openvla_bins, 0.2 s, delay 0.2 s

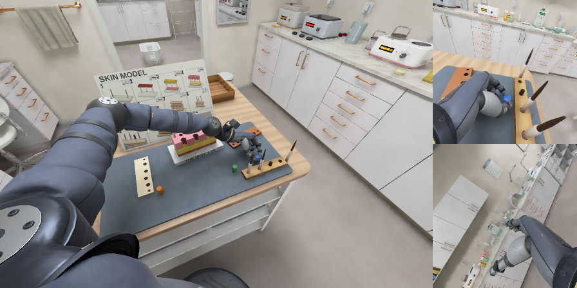R 567 12 37, 59 -59 55, 80 50 -32, 96, tips 15 -12 123, 21 106 124, 4 106 125, -13 107 122, -28 104 102. L 162 48 665, 50 85 15, -71 51 -48, 5, tips 15 -33 124, 15 -63 125, 7 -44 70, -10 -40 62, -21 -40 56. Base. Head 25 47. Camera 559, 0 -69 -73

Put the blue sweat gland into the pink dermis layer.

128 128 128 128 128 128 255 128 128 128 128 128 128 128 128 128 128 128 128 128 128 128 127 121 120 128 128 128 0 128 128 128 128 128 128 128 128 127 128 128 127 128 128 127 128 128 128 128 128
